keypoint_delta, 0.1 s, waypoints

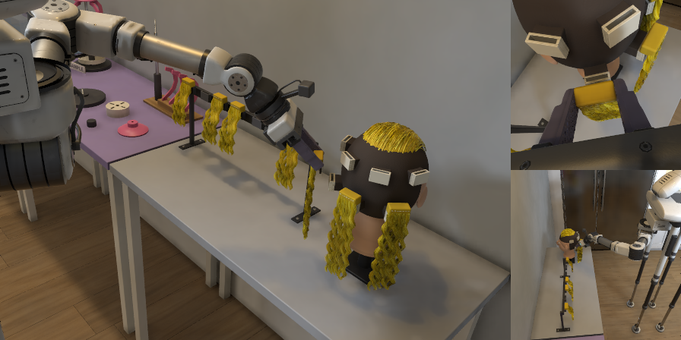R 151 476 882, 70 71 -9, -13 0 -99, 39. Base. Camera 739, 3 50 86, 100 -6 0

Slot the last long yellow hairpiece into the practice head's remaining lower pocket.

R500500500498500490501500510 B500500500
